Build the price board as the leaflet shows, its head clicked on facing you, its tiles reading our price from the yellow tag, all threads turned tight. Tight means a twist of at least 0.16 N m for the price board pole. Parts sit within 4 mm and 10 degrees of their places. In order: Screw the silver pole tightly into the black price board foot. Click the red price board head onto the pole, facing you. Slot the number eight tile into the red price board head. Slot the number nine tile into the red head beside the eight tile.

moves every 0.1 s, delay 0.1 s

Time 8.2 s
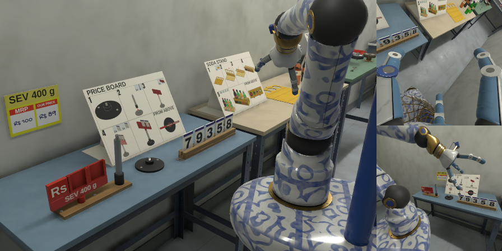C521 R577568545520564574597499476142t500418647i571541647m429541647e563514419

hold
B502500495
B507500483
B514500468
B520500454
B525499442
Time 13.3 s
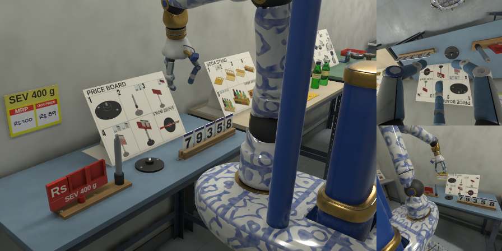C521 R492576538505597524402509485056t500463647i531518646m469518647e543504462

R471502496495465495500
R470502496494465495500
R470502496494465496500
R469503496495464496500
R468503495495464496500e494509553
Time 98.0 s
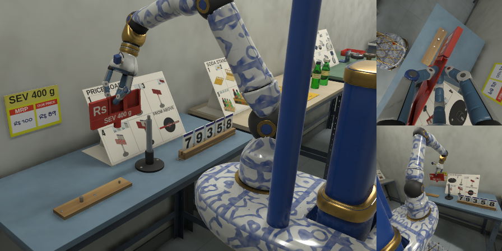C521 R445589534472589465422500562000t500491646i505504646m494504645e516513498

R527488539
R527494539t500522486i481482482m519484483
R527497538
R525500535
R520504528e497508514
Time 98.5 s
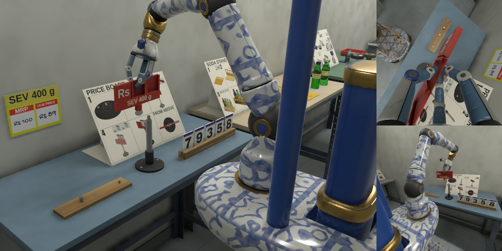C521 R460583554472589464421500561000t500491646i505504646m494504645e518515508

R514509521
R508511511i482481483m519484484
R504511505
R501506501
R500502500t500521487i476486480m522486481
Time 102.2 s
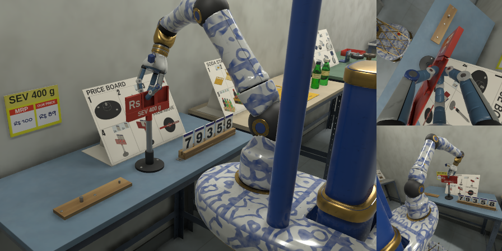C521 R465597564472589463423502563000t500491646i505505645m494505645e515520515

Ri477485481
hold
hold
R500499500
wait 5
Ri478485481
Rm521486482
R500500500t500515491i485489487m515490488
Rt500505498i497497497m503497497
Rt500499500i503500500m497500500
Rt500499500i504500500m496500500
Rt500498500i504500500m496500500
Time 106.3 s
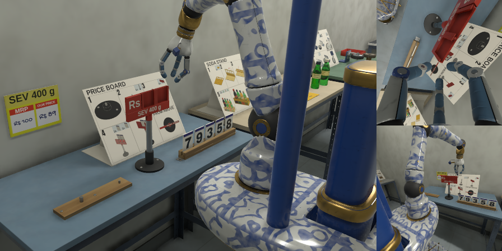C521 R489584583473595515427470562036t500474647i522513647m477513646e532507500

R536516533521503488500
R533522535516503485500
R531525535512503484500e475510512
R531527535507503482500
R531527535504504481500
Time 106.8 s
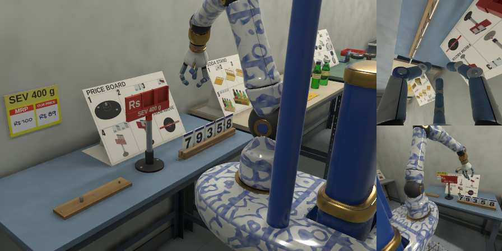C521 R509594602497590543422471556036t500474647i522513647m477513646e530508500

R531527536500505481500
R531528536498505482500
R531528536497505485500
R532528536497504489500
R532528536499502494500
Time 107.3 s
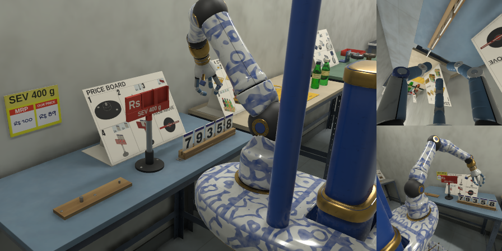C521 R527608621528588539422497563036t500474647i522513647m477513646e514522518

R532527535
R531526532
R527526528
R518526520
R511525512
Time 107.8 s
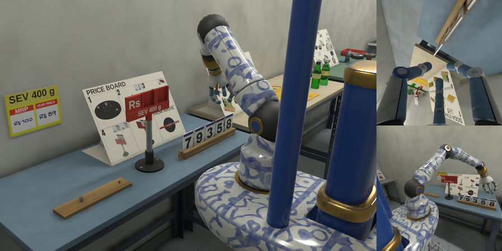C521 R543622638532587538423500564036t500474647i522513647m477513646e518536537

R505521506
R502515502
R501508500
hold
hold
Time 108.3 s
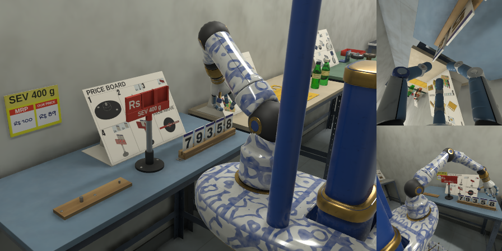C521 R545630640531587539423500563036t500474647i522513647m477513646e519542542

hold
hold
R502506498500501500500t500503500i497498500m502499500
R505512496t500505500i496497500m503498500
R505515497500501499500t500505500i496497500
R503516498t500505500i495497500m503498500
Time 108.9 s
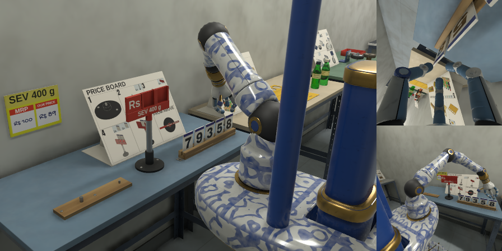C521 R546634639532587538423500564030t500478647i519511647m479512646e519542543

R501515499t500505500i495497500m503498500
R501514499t500505500i495497500m503498500
R501512499t500505500i495497500m503498500
R501510499t500505500i495497500m503498501
R501506499t500505500i495497499m503498500
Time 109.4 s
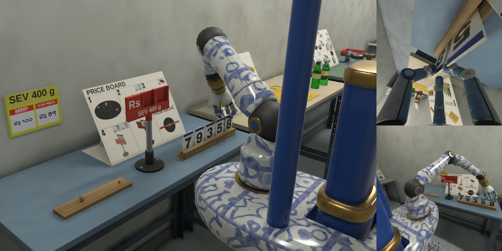C521 R547641639533586538424500565016t500485647i513507647m483510646e518546544

Rt500505500i495497500m504498500
Rt500503500i497498500m505497500
Rt500499500i500500499
Rm505497500
Rm505497499
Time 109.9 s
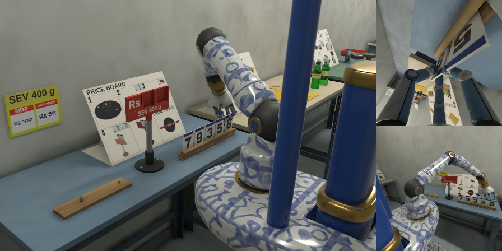C521 R547642638533586538424500565008t500488647i509506647m489507647e518547545

Rm505497499
Rm505497499
Ri501500501
Rt500505498i497498499m503497498
Rt500510496i491494495m508494494
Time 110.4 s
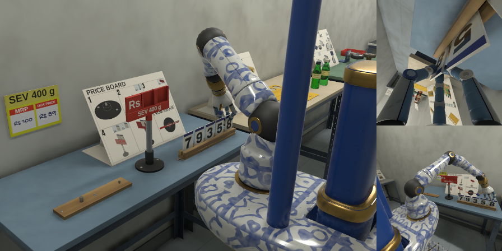C521 R547642638533586538424500565006t500487647i510506646m494504647e518547545

Rt500514493i486491491m514491490
Rt500513493i486492491m514490489
Rt500513493i486492491m514490490
R500498500
R500490500
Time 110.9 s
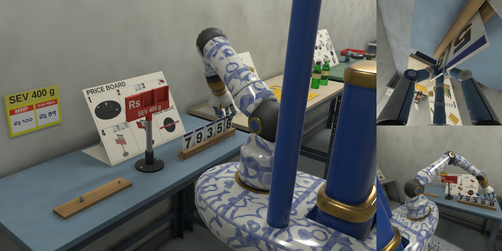C521 R547642638533586538424500565001t500489646i507505645m495504646e518547545

R500480500e500492495
R500471499e501487492
R500463499e503483490
R499458498e504481489
R496457496e503481487
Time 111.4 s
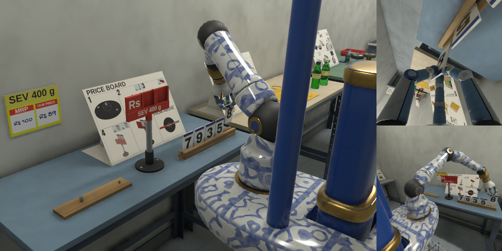C521 R547628638533586538424500564001t500489646i506505645m495504646e519541541

R489458489499500500500e498479482
R482461481
R475466474499500499500
R472469470
R470470468499500499500
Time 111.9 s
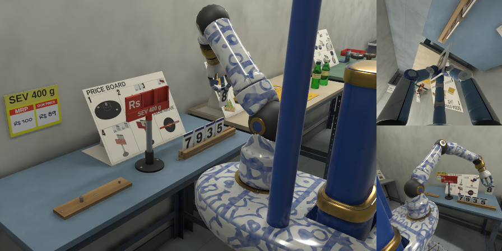C521 R538607629532587538423501564001t500489646i506505645m495504646e517529530

R469471468498500498500
R469471469
R469471469
R470470468499501499500
R470470468
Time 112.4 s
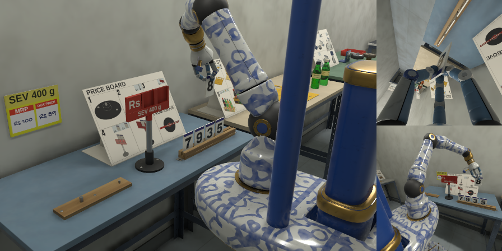C521 R521591612534587537423503564001t500489646i506505645m495504646e514519512

R469471468498500499500
R469471468
R469471468499500498500
R469472468e496498481
R467476468499500499500
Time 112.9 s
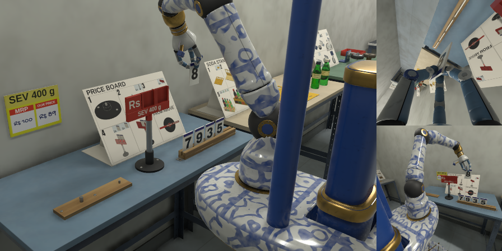C521 R505575595535586536423505563001t500489646i506505645m495504646e515514499

R465480468
R464484468t500513493m514491491
R463489468499500499500
R462494468
R462498469
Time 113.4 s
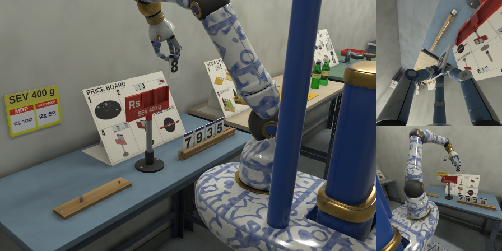C521 R486566578536586536423506563001t500489646i506505645m495504646e512514491

R464500471
R466501473
R472505478
R480509484
R488511490
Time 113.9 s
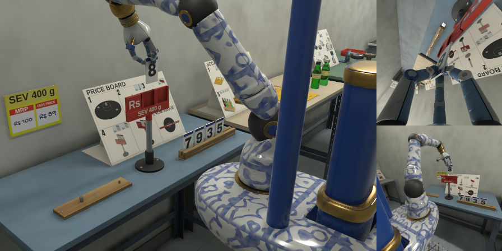C521 R468567565536586536423506563001t500489646i506505645m495504646e505518487

R495511496
R499507499
hold
hold
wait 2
R500501500500501500500
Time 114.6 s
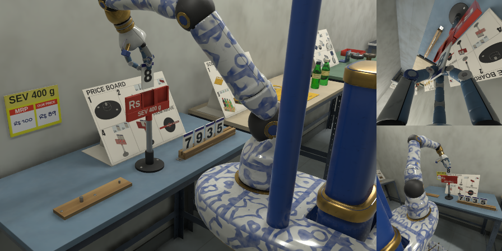C521 R466570563536586535423507563001t500489646i506505645m495504646e503519486

R499503501500502500500
R499505501501502500500
R499506500501502499500
R500506500501501499500
R500506500
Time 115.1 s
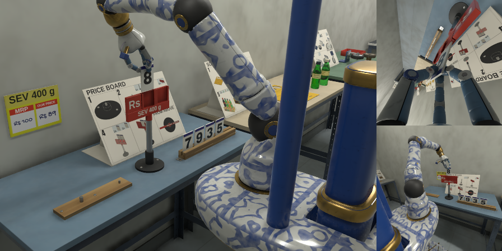C521 R465573563538586535425507566001t500489646i506505645m495504646e502520486

R500505500
R500505500
R500505500e497502497
R500505500e497502496
R500505500e498501498
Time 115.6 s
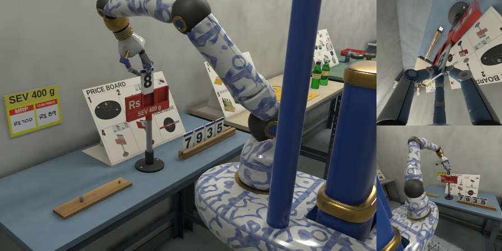C521 R465576563538585535425506566001t500489646i506505645m495504646e501520485

R500506500e499500499
R500506500
R500505500
R500505500
R500505500
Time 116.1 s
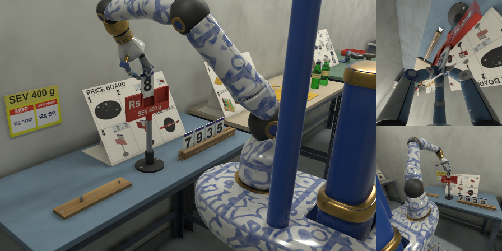C521 R465579563538585535425506566001t500489646i506505645m495504646e500521485

R500505500
R501506500
R501506500
R500505500
R500505500
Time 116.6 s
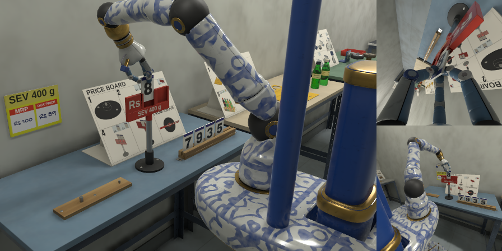C521 R466582563538585535425506566001t500489646i506505645m495504646e500521485

R500505500
R500505500
R500505500
R500505500
R500506500
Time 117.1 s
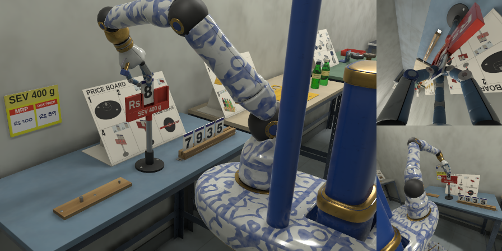C521 R465585563538585535425506566001t500489646i506505645m495504646e499521484

R500506500
R500505500
R500503500t499513493m514492491
hold
R500500500
Rt499513493m514490490
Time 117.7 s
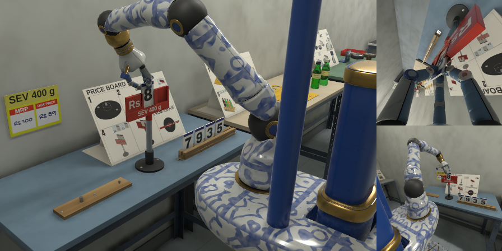C521 R465587563538585535425506566001t500490646i506505645m495504646e499522484

Rt499513493
Rt499513493
Rt499513493
Rt499513493
Rt499513493m514491490
Rt500506497i494496496m507495496
Rt500499500i500500501m500500501
Ri501500500m499500500
Rt500499500i501501500m499501500
Rt500499499i502501499m498501499
Rt500497499i503501499m497502499
Rt500491500i508504501m489506500
Rt500487500i513507501m485508500
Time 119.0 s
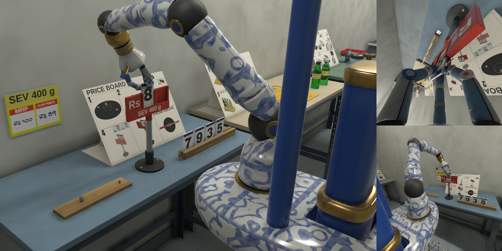C521 R465587563538585535425506566007t500486646i509506645m493506646e499522484

Rt500491500i511506501m487506501
hold
hold
hold
hold
hold
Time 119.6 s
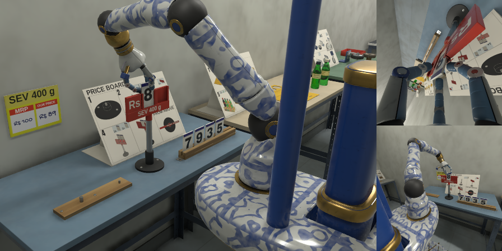C521 R465587563538585535425506566035t500475646i522513646m478513647e499522484

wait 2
R500494500
R500484500
R502475502
R505469503
R517474507499501501500
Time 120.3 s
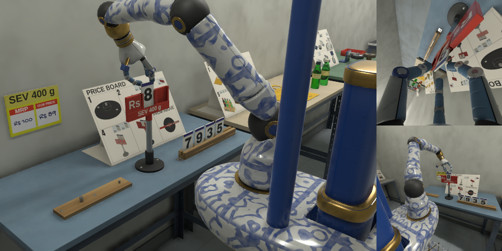C521 R466579563538586535425506566035t500475646i522513646m478513647e500521485

R534485513499500502500
R546493517498500503500
R549497517498500504500
R548502518498499504500
R548507520497499504500
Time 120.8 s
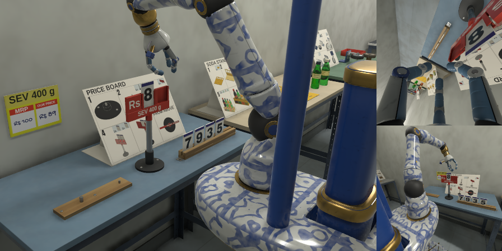C521 R486574571533589533424504565035t500475646i522513646m478513647e514512486

R544516523497499504500
R537525524497499504500
R527533524497500504500
R519539524498500504500
R512544524498499503500e482512519
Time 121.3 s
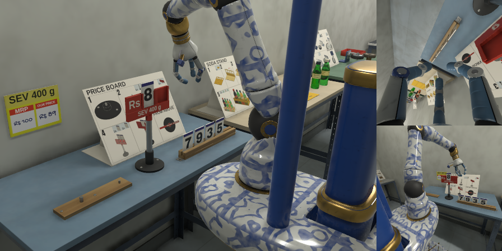C521 R506587583525593528423502564035t500474646i522513646m478513647e523508492

R508545523498499503500e479515522
R505547523
R505547523
R504545521500499501500
R503542517
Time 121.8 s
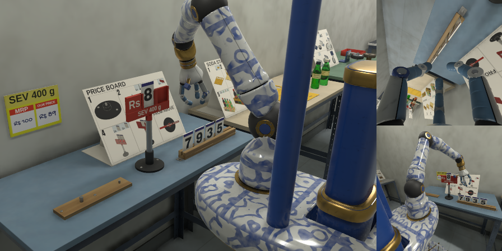C521 R510611595523594525423501564035t500474646i522513646m478513647e513517505

R502537513501500501500
R501531508
R500524504
R500517502
R500511500
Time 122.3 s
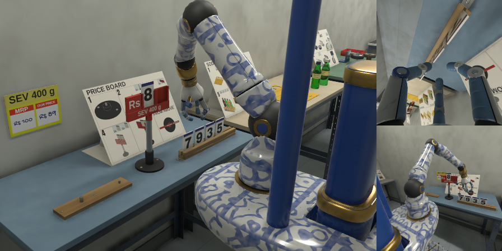C521 R512628600522594526423500564035t500474646i522513646m478513647e507525515

hold
hold
hold
hold
R501506499t500502500i498498500m503498500
R503513497500501500500t500504500i497498500m504497500
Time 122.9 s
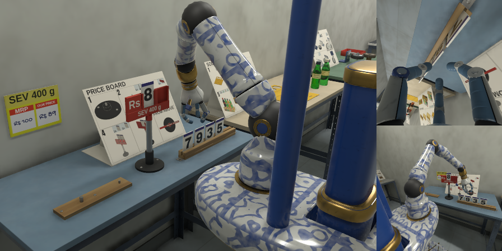C521 R512630600522594526423500564035t500474646i522513646m478513647e507526516

R503516498i496498500
R502515498500501500500t500504500i496498500m504498500
R501514499t500504500i496498500m504498500
R501514499t500504500i496498500m504498500
R501512499t500504500i496498500m504498500
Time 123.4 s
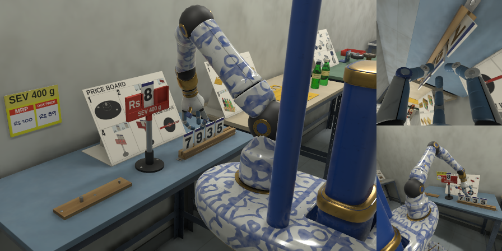C521 R513638599522594526424500565024t500480646i517510646m483510647e505529518

R501509499t500504500i496498500m504498500
R501505499t500504500i496497500m504497500
Rt500504500i496497500m505497500
R500500500t500504500i496497500m505497500
Rt500504501i496498500m505497500
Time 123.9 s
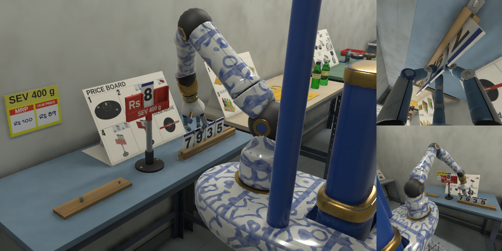C521 R513642598522594526424500565011t500486646i512507647m488506647e504531520

Rt500499500i496498500m505497499
Ri495497500m500500499
hold
Rt500504499i497498498m504497498
Rt500509497i492495494m511494495
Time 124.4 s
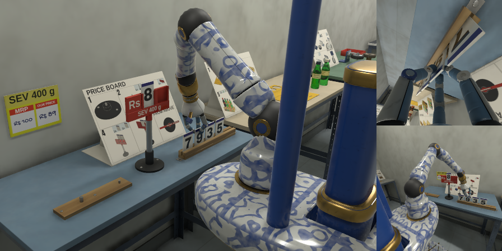C521 R513642598522594526424500565005t500486647i507504647m492505647e504531520

Rt500514494i487492490m516491491
Rt500514493i485491489m517490489
hold
hold
R500490500
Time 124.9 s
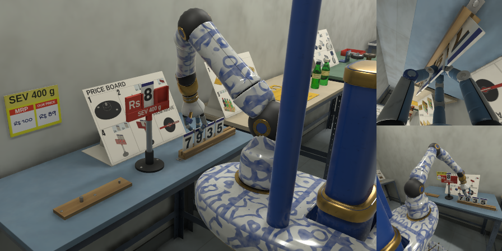C521 R513642598522594526424500565000t500489646i506504646m495504646e504531520

R500478500
R500467499
R500460500e508484485
R499456500
R497454498
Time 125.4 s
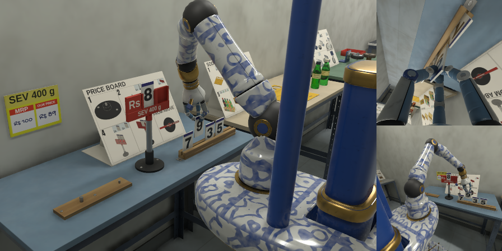C521 R513627598522594526424500565000t500489646i506504646m495504646e507525515

R494452495499500499500
R490450492499500498500
R485450489499501498500
R482450488499501498500
R482450488498500497500
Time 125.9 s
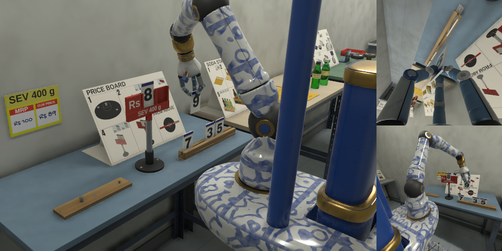C521 R507600594523594525424501565000t500489646i506504646m495504646e513516505

R482450487
R481451487499501498500e499498491
R480451486499501498500
R474457484499500498500
R470465482499500498500
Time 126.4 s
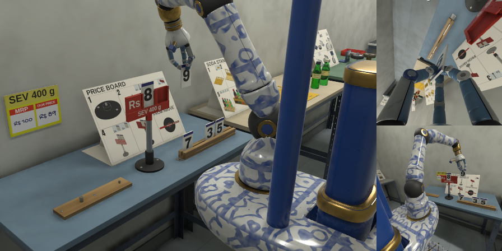C521 R497573587526594523424505565000t500489646i506504646m495504646e515514499

R464478479
R462491478
R466502481
R474508486
R485512492499500500500
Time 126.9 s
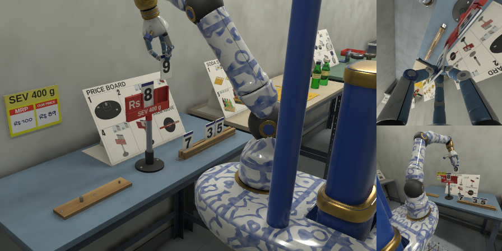C521 R479566577528593523424507565000t500489646i506504646m495504646e509516497

R493512496
R498508499
hold
hold
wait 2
R500501500501501500500
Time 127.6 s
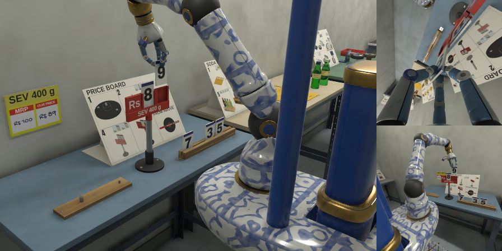C521 R476570576528593522424507565000t500489646i506504646m495504646e507518497

R500503500502502500500
R500505500503502501500
R501506499502502501500
R501505499502501500500
R500505500
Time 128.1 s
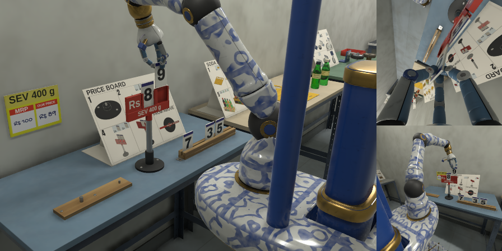C521 R476572576528593524426504567000t500489646i506504646m495504646e507517495

R499505500
R500506500
R500506500
R500505500
R500505500
